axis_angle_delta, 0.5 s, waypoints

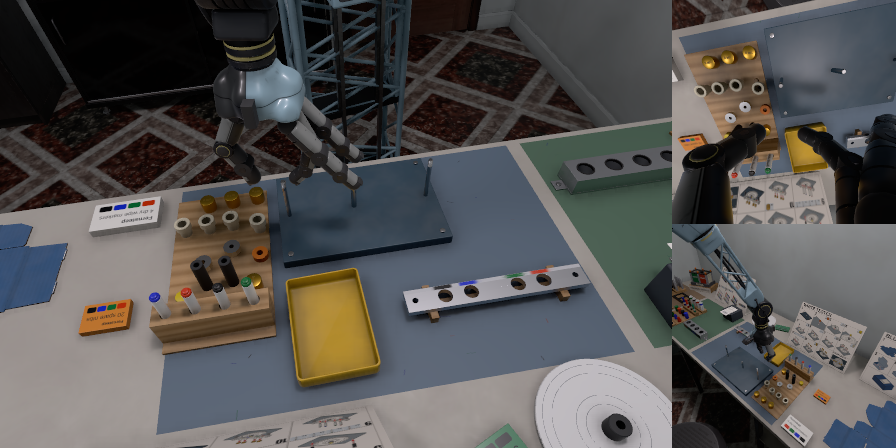R 522 -339 175, 6 -2 -100, 40 92 0, 42, tips 0 -37 176, 30 119 162, 0 29 178, -30 119 162. Base. Camera 1010 -391 620, -62 18 -77, 34 94 -6

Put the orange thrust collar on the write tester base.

position: 1.0 -5.8 -12.1; rotation: 0.00 0.00 -1.00 29.0; gripper: 3.7; thumb: 0.0 0.5 0.0; index: 0.0 0.6 -0.5; middle: 0.0 -0.1 0.0; ring: 0.0 0.6 -0.5
